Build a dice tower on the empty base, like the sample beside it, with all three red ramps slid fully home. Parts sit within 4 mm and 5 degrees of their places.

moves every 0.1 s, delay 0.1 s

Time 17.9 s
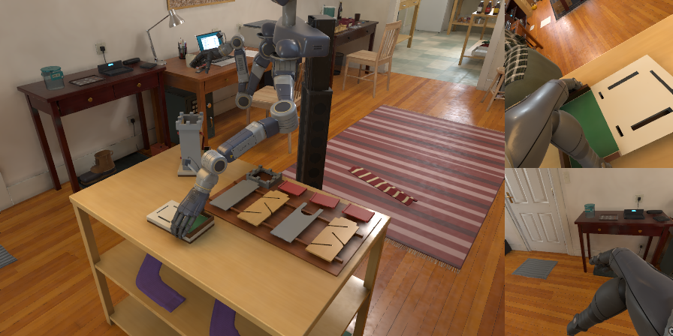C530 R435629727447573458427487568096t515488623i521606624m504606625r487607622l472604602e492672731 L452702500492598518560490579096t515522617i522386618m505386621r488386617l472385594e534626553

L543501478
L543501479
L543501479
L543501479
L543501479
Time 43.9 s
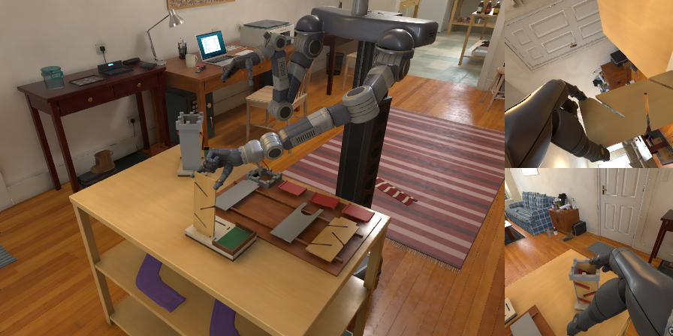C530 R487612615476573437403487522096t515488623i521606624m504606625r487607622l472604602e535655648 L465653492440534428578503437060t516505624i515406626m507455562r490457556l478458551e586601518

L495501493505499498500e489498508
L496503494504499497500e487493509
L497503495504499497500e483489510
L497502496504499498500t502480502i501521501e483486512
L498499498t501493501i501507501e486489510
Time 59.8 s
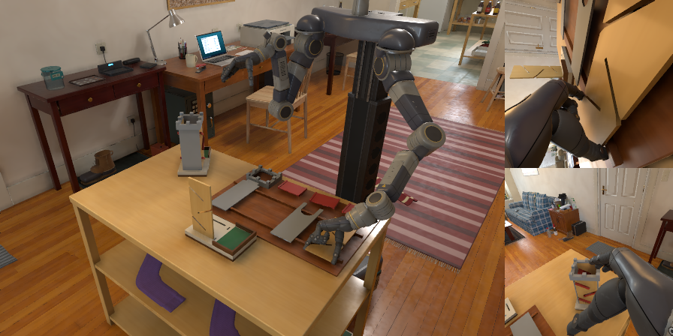C530 R487612615476573437403487522096t515488623i521606624m504606625r487607622l472604602e535655648 L555702465458575449578501437058t515504625i515405626m507456567r490460559l479460553e646632522

L502463502507500495500
L501456502510500492500m500499498r500499499l500499499
L501452502512500490500
L500450503514500489500
L500449503514500489500m500499499r499499499
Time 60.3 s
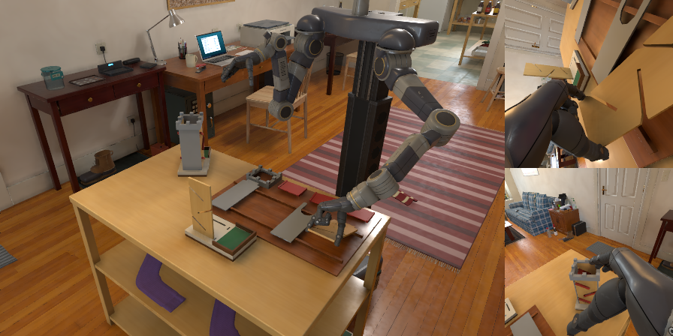C530 R488612615476573437403487522096t515488623i521606624m504606625r487607622l472604602e535655648 L556680466468587462578501438058t515503625i515405626m507456563r490458557l478459551e648611511

L501449502513500490500
L501450502513500490500
L501450503513500490500
L501451503511500491500
L501458503508500494500
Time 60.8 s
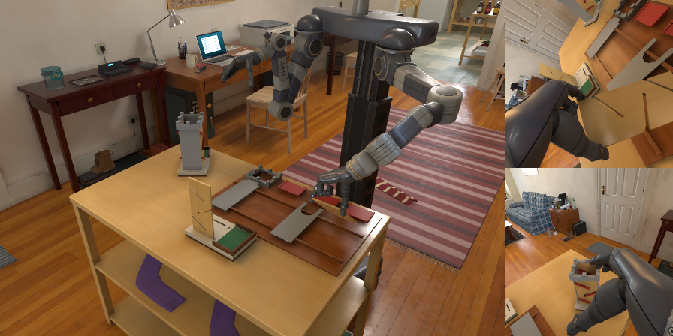C530 R487612615476573437403487522096t515488623i521606624m504606625r487607622l472604602e535655648 L557654468486598485578502438059t515503625i515405626m507455562r489458556l478459551e639592505

L501467504504500497500
L501479504
L502491502
L501498501
hold
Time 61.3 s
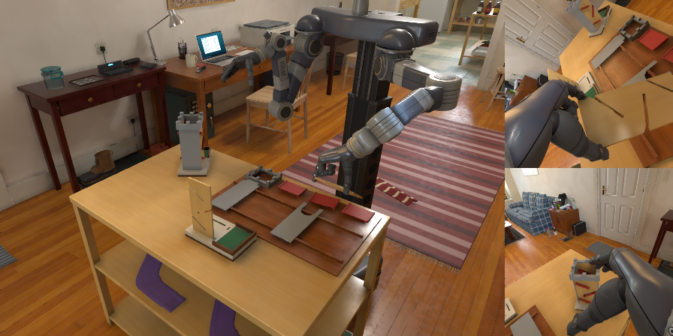C530 R488612615476573437403487522096t515488623i521606624m504606625r487607622l472604602e535655648 L558642469490599490579502438059t515503625i515405626m507455562r489458556l478459551e638586505

hold
hold
hold
L501499502
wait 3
L487499505497501503500
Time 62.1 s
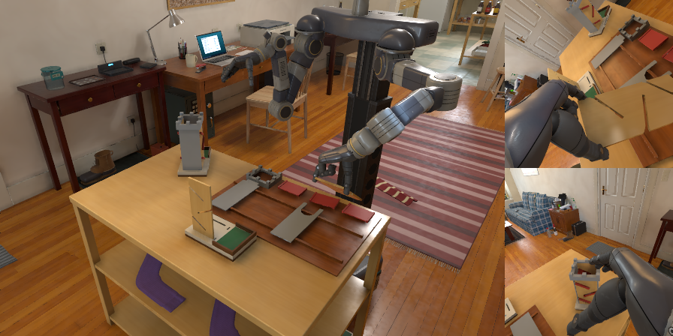C530 R488612615476573437403487522096t515488623i521606624m504606625r487607622l472604602e535655648 L558642469490599490579502438059t515503625i515405626m507455562r489458556l478459551e639586505

L474499507492503507500
L464499509489505510500
L460498510488505511500
L459498511487505512500
L460499512487505512500
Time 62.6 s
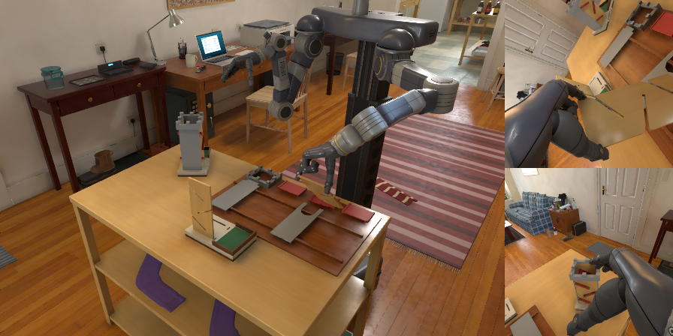C530 R487612615476573437403487522096t515488623i521606624m504606625r487607622l472604602e535655648 L540642471474593475574503432059t515503625i515405626m507455562r489458556l478459551e635590504

L461500514487505512500
L461500516487505512500
L462500517487504512500
L463499519487503513500
L465499520487503513500
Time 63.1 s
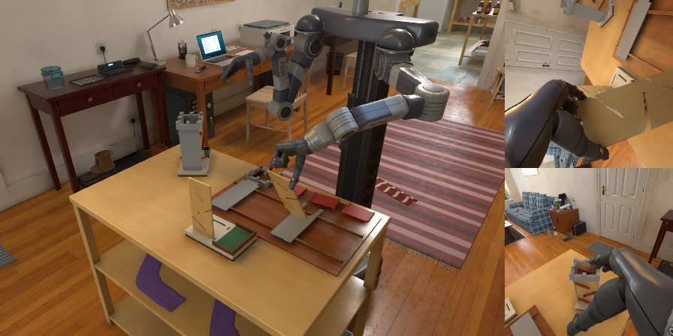C530 R487612615476573437403487522096t515488623i521606624m504606625r487607622l472604602e535655648 L518642478452577457567501426059t515503625i515405626m507455562r489458556l478459551e630596504

L467499522487503513500
L469499523487502513500
L471499525487501513500
L473498526487500513500
L475497527488499513500
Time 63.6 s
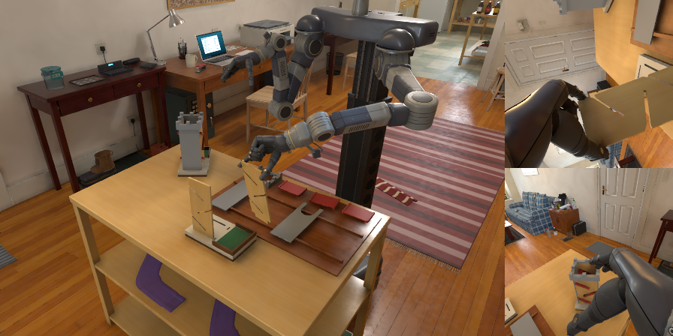C530 R487612615476573437403487522096t515488623i521606624m504606625r487607622l472604602e535655648 L499641489435550443565498424059t515503625i515405626m507455562r489458556l478459551e623601505

L478497527489499512500
L483497526490499511500e465451500
Re499500500 L486497524490498511500e463463506
L488499525489496512500e464486509
L489502527489495513500e467504510
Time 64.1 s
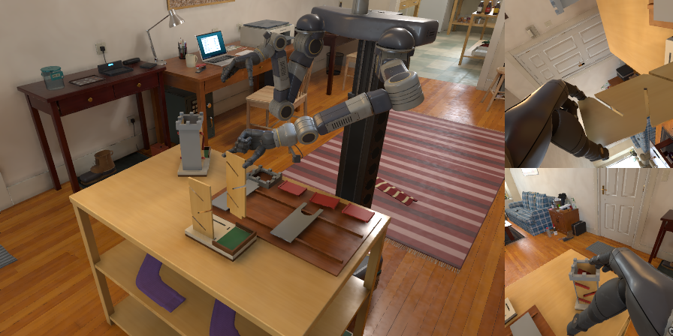C530 R487612615476573437403487522096t515488623i521606624m504606625r487607622l472604602e535655648 L488639503429523434567496426059t515503625i515405626m507455562r489458556l478459551e606584507

L493504529489494514500
L497507529489493513500
L499510528490492512500
L501514523492493510500
L501519514495496506500
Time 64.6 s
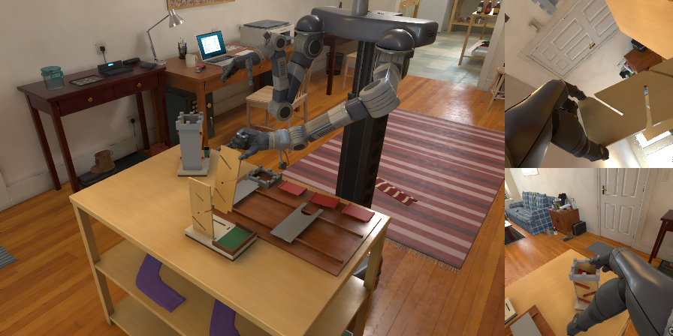C530 R487612615476573437403487522096t515488623i521606624m504606625r487607622l472604602e535655648 L485642517436493424576499435059t515503625i515405626m507455562r489458556l478459551e594599512

L501518506497499503500
hold
L501502500500500500500
hold
L501499501
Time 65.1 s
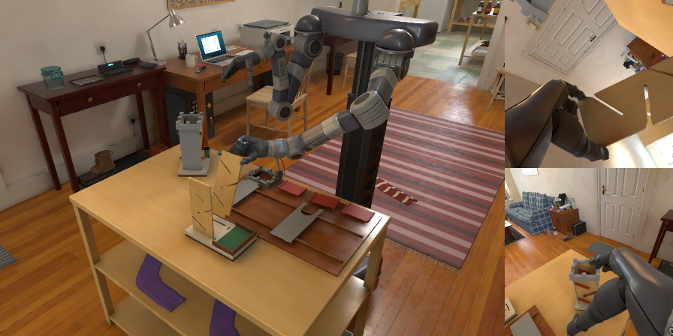C530 R487612615476573437403487522096t515488623i521606624m504606625r487607622l472604602e535655648 L485648519438488423578500437059t515503625i515405626m507455562r489458556l478459551e593604514

hold
hold
L501498499
hold
hold
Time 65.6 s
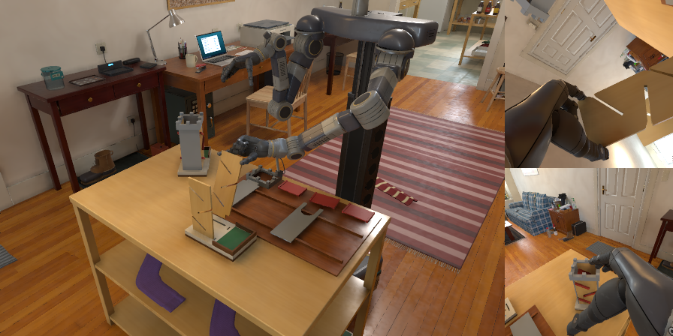C530 R487612615476573437403487522096t515488623i521606624m504606625r487607622l472604602e535655648 L485648519438488423578500437059t515503625i515405626m507455562r489458556l478459551e593604514

hold
L501506500
L501513500499499501500
L501514500
L501511500
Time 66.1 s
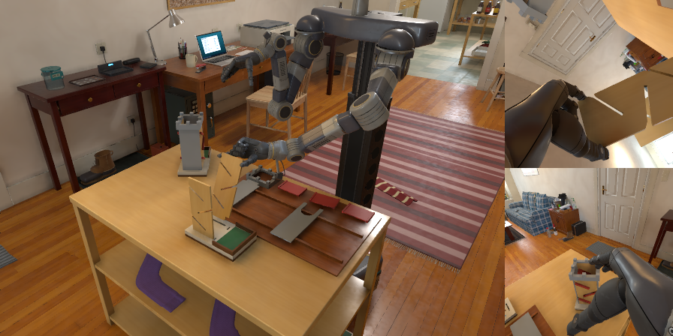C530 R487612615476573437403487522096t515488623i521606624m504606625r487607622l472604602e535655648 L485652519438487422578500438059t515503625i515405626m507455562r489458556l478459551e592607516

hold
L501501501
hold
hold
L500500500499500500500
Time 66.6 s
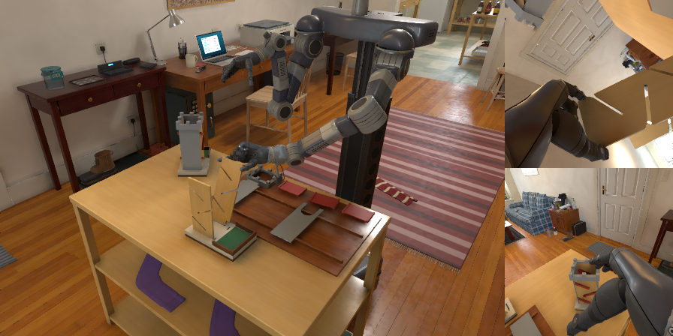C530 R487612615476573437403487522096t515488623i521606624m504606625r487607622l472604602e535655648 L485654519438487422578500438059t515503625i515405626m507455562r489458556l478459551e592609516

L500501500498500501500
L500502500t499472500e500509503
L501502500e504508501
L501501500501499499500e505507500
L501499500502500499500e505505499
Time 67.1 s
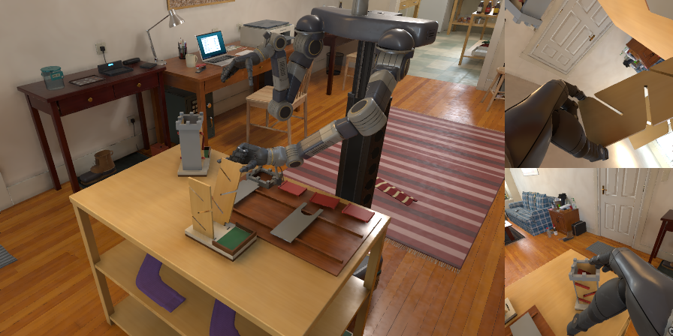C530 R487612615476573437403487522096t515488623i521606624m504606625r487607622l472604602e535655648 L485655518439486422579500438059t514503624i515405626m507455562r489458556l478459551e593612517

L501499500503500498500
L501498500503500498500
L499497499505500496500
L497496496508500494500
L494495491509500493500
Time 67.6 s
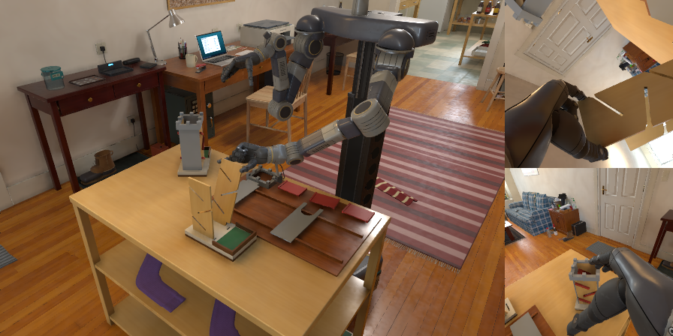C530 R487612615476573437403487522096t515488623i521606624m504606625r487607622l472604602e535655648 L484655518438495421579500438059t514503624i515405626m507455562r489458556l478459551e595609515

L492494488509500493500t501472501
L490494485509500493500
L489495485509500493500
L490496486509500493500
L492497489507500494500
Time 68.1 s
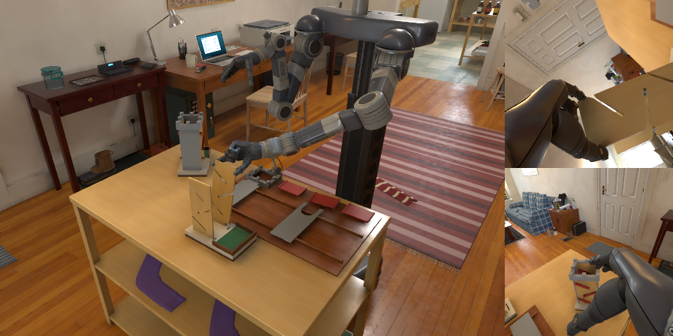C530 R487612615476573437403487522096t515488623i521606624m504606625r487607622l472604602e535655648 L479653510439517422579501438059t514503624i514405626m507455562r489458556l478459551e594602513

L496497494504500497500
L499498498
L501499500
hold
hold
hold
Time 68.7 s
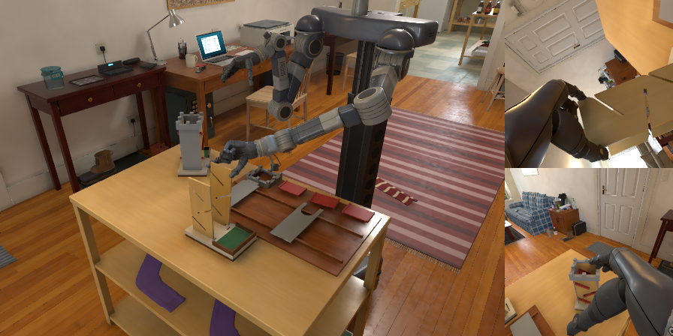C530 R487612615476573437403487522096t515488623i521606624m504606625r487607622l472604602e535655648 L477653508440523424579501438059t515503624i514405626m507455562r489458556l478459551e594600513

L498501496502500498500
L495502492504500497500e495495502
L495502492504500497500
L495502494503500497500
L496501494503500497500
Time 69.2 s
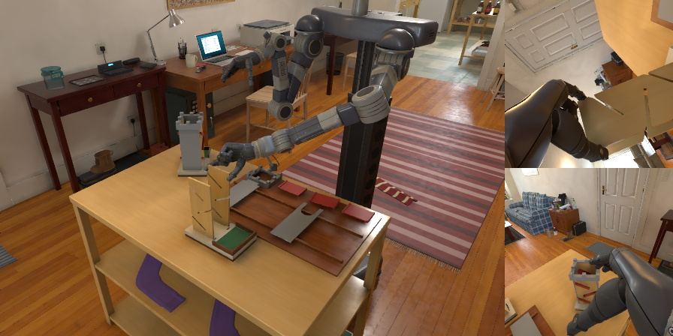C530 R487612615476573437403487522096t515488623i521606624m504606625r487607622l472604602e535655648 L475655504441530425579501438059t515503624i514405626m507455562r489458556l478459551e592599514

L497501495503500498500t501479501i502520501
L499500497t500493501i500507501
Lt500501500i500499500
Lt500502500i500498500
Lt500503500i500498500
Lt500503500i500497500
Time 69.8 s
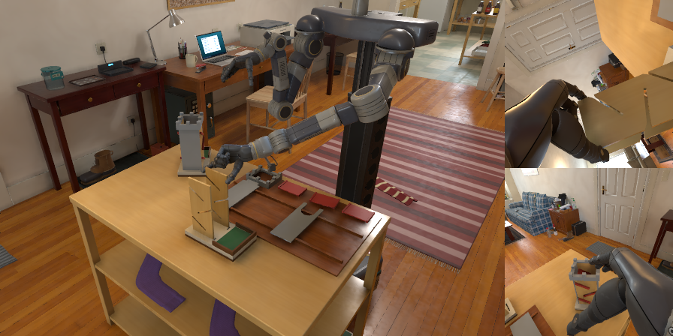C530 R487612615476573437403487522096t515488623i521606624m504606625r487607622l472604602e535655648 L474655503441533426579501438064t515507624i514401625m507455562r489458556l478459551e592599514

Lt500506499i500493499m500501505r500500503l500500503
Lm500502507r500501504l500501503
Li501497499m500502507r500500505l501502506
Lm500500506r500501505
L502497503m500500505r500500503l500500503
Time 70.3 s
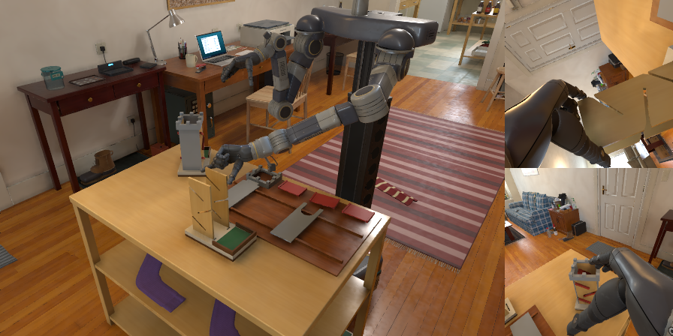C530 R487612615476573437403487522096t515488623i521606624m504606625r487607622l472604602e535655648 L474655503441533426579501438071t515512623i515396624m507457571r490458562l479461557e592599514

L507489510r500500502l500500502
L513481517r500500502
L515479518
L513482516l501500501
L508489509r500501501e499485499
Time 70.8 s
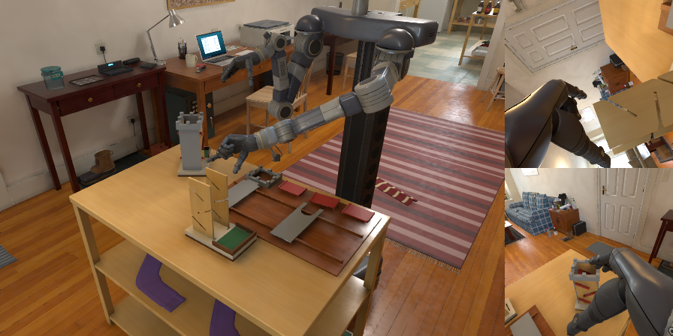C530 R487612615476573437403487522096t515488623i521606624m504606625r487607622l472604602e535655648 L479647510441533426579501438071t515513623i515396624m507457574r490459565l478461559e593588512

L503497503
hold
hold
hold
Ri499500500m500493500r500499500
Ri497500500m500467494r500480501l501492504
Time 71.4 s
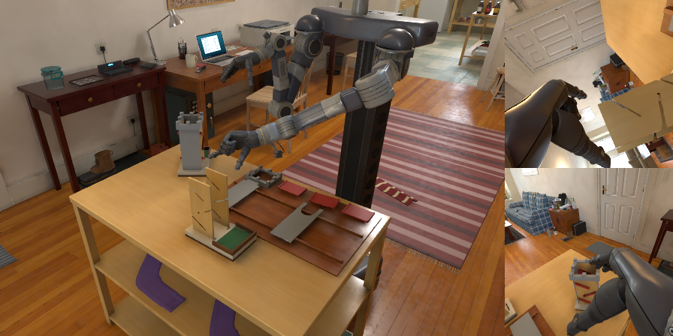C530 R487612615476573437403487522096t515488623i521606624m504606625r487607622l472604602e535655648 L480647511441533426579501438071t515513623i515396624m507457574r490460566l479461559e593587512

Ri495500500m501445473r501448487l503463506
Rm502451457r502438457l507439486
Ri497500500m502474462r502461448l506448460
Rm501493480r502488463l504476456
Rm500498493r501499488l500497472
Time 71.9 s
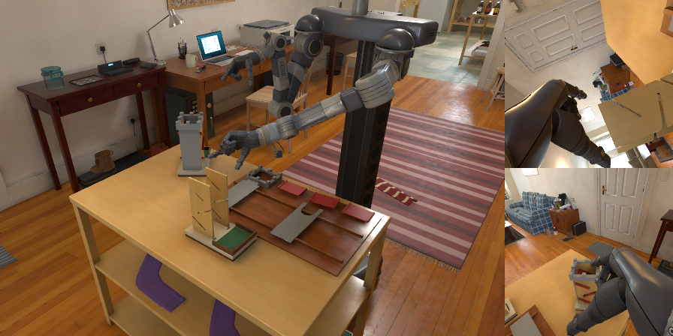C530 R487612615476573437403487522071t515488623i516605624m506544581r490540575l479538578e535655648 L480647511441533426579501438071t515513623i515396624m507457574r490460566l479461559e593587512

Rm500500495r500500498l500500492
Rm500500496r500500498l501500498
Rr500501497l500500498 Le507513497
Rr500500498l500501498 Le513528495
Rr500500499 Le515534496
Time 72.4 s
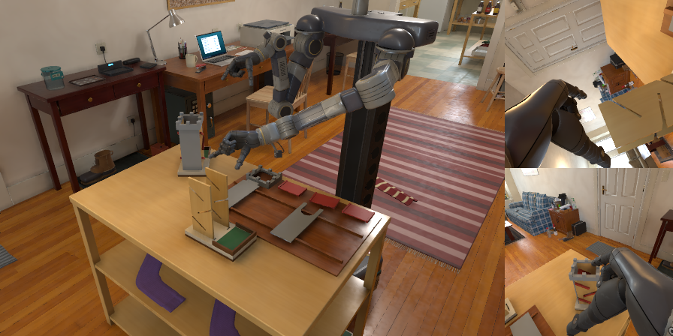C530 R487612615476573437403487522071t515488623i515605624m506544575r490540567l479539560e535655648 L480647511442533426579501438071t515513623i515396624m507457574r490460566l479461559e596592511

Rr500500499 Le513535499
Le513533501
Le511534504
Le509533506
Le508532508
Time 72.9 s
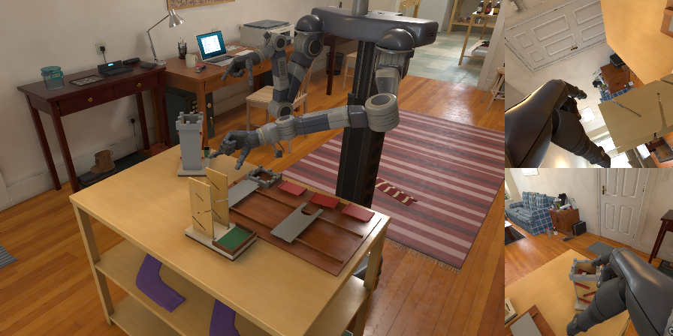C530 R487612615476573437403487522071t515488623i515605624m506544575r490540566l479539560e535655648 L480647511442534426579501438071t515513623i515396624m507457574r490460566l479461559e603610512

Le506531510
Le505530512
Le504529514
Le503528516
R501500500t500502501i500494502 L501498501e501525516
